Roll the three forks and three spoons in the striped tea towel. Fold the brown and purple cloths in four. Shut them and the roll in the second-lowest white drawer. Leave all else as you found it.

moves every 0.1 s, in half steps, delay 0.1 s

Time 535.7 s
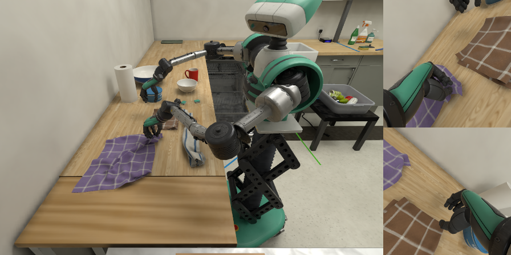C535 R436637516500600500400500501037t515521624i521573625m504573625r488573622l473575610e528584568 L450658459496600502590505457014t515467624i522440627m504436626r487438622l471437611e521603376

Lt500511500i499488498m500492499r501491499l501491499
L500498500t500503500i499495499m500497500l501494499
hold
hold
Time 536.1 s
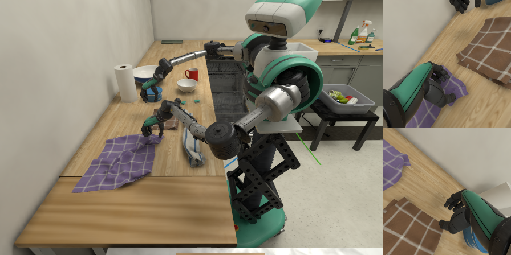C535 R436637516500600500400500501037t515521624i521573625m504573625r488573622l473575610e528584568 L450658459496600502590505457043t515482624i521424625m504425625r488424621l472423609e521602376

hold
R500500497t500497500i500503500m500503500r500503500l500503500 L501478499500498500500
R498500496 L501456499500492500500
R497500489t500498500 L500442494499488499500
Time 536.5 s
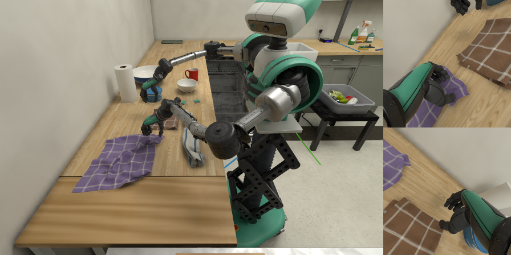C535 R436638515500600500400500501039t515520624i521574625m504574625r488574622l473576610e528584568 L450655459495600502590505458042t515482624i521424625m504424625r488424621l472422609e521602375

R494500483500502500500 L500444489500484497500
R493500475 L492458473500484497500
R491502465 L485476457499484499500
R490504455 L476486437497484497500
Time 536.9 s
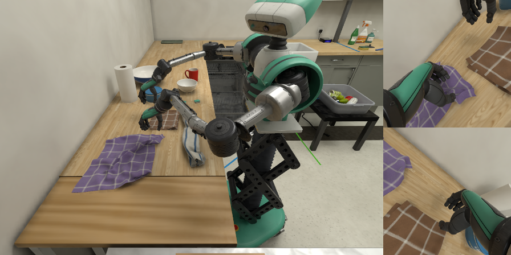C535 R435638511500600500400500502042t515518624i521575625m504576625r488576622l473578610e526584566 L449645455497600501595504468042t515482624i521424625m504424625r488424621l472422609e520599374

R488506448 L467488424500484497500e511482470
R488508442 L459490411500486497500
R488508440 L458494404500486497500
R489508438 L456494403499484499500
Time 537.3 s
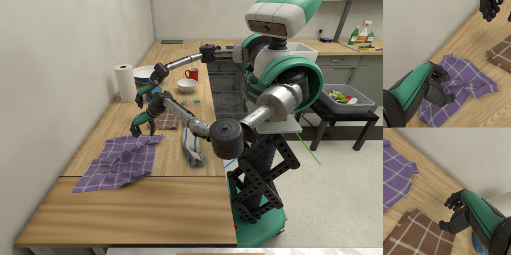C535 R432639500501600500400501502042t515518624i521575625m504576625r488576622l473578610e521586559 L442643439498600500598502479042t515482624i521424625m504424625r488424621l472422609e522596368

R489508438e474500452 L458496404499484499500
R489510441 L461498410500484500500
R489510441 L462500414500486500500
R490512440 L462504411499486499500
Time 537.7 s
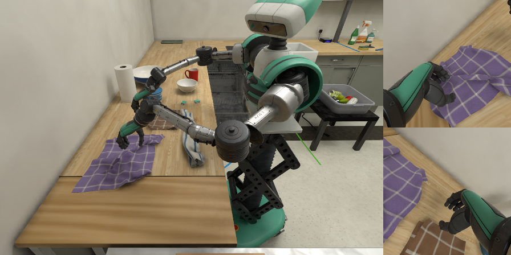C535 R430641488501600500400501502042t515518624i521575625m504576625r488576622l473578610e516586549 L433643419499600500599501490042t515482624i521424625m504424625r488424621l472422609e525594364

R490512437 L461508410500486500500e505492491
R490514437 L461512410500484500500e501492496
R490516440 L464516412500484500500e496496502
R492520444 L467522424500486500500
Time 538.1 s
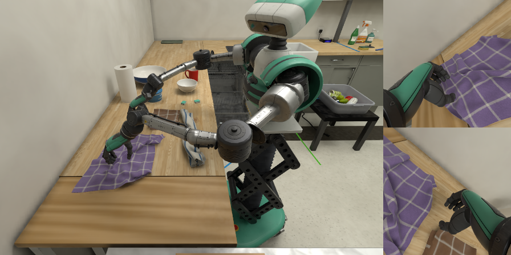C535 R428644474501600500400501502042t515518624i521575625m504576625r488576622l473578610e512588537 L425645400500600500600500501042t515482624i521424625m504424625r488424621l472422609e526593362

R492524452 L472526433500486500500
R496534463 L480536451500488500500
R496544475 L484546467499492501500
R498548487 L492552482
